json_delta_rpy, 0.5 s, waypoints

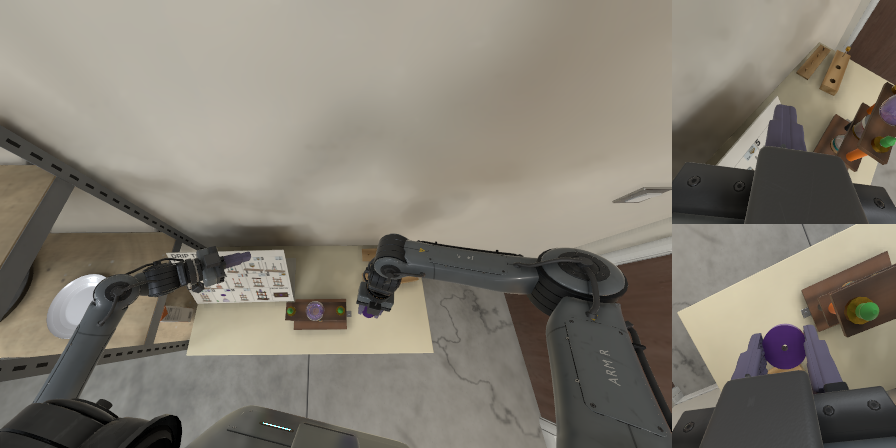R 276 -81 293, -34 1 -94, 4 100 0, 40. L 350 318 371, 56 -66 -50, -77 -64 0, 0. Base. Head 11 66. Camera 218 11 1038, 40 8 -91, 19 -98 0

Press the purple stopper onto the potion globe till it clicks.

{"right": {"position": {"x": -21.7, "y": 111.9, "z": 56.1}, "rotation": {"roll": -0.3, "pitch": 0.2, "yaw": -19.0}, "grip": 0.01}, "left": {"position": {"x": 0.1, "y": 0.1, "z": 0.1}}, "base": {"forward": 0.0, "left": -0.2, "turn_left": 0.0}, "head": {"pan": -0.1, "tilt": 0.0}}
